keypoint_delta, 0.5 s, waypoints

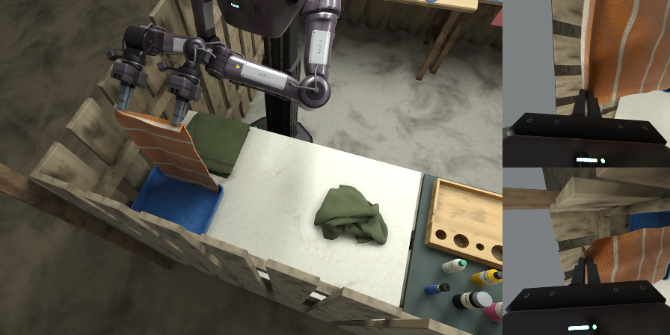R -462 717 592, -31 48 -82, 17 88 45, 4. L -285 718 525, -32 48 -82, 17 88 45, 4. Base. Camera 1211, -8 89 45, 100 9 0

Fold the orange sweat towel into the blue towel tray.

R499515497499505504498497500 L499515497501498498502506502 B500500500
